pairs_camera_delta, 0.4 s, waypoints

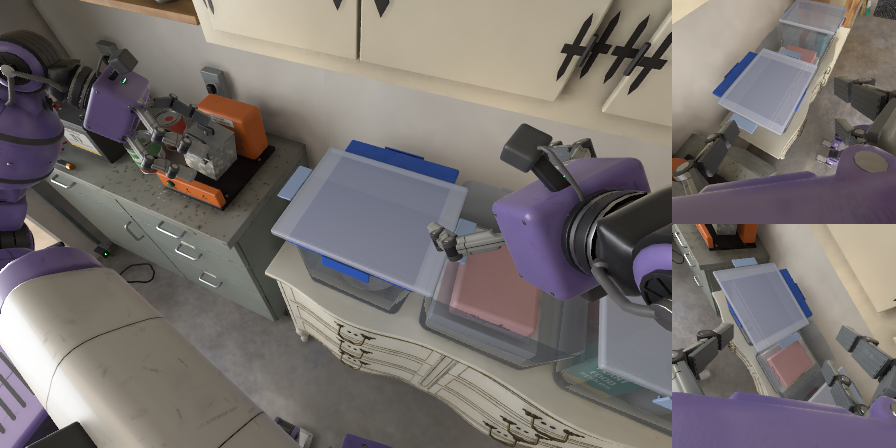R 181 -24 395, -6 -19 98, 89 -46 -3, 128. L -230 -145 578, 80 31 52, 16 72 -68, 128. Camera 981, -4 -59 -81

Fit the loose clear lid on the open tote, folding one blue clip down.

R: position x=-4 y=+39 z=+36 rotation rx=-2.4 ry=-11.3 rz=+11.7 grip=-45 | L: position x=+3 y=+20 z=+38 rotation rx=-10.6 ry=+2.5 rz=-8.4 grip=-47
